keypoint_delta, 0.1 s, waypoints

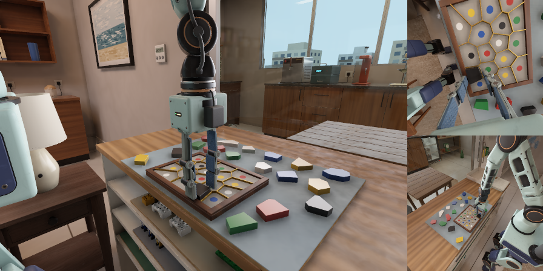R -9 219 393, 1 100 0, 74 -1 68, 45. Base. Camera 271, -1 29 96, 100 2 0

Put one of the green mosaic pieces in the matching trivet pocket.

R503489496500500500500501500 B501500500
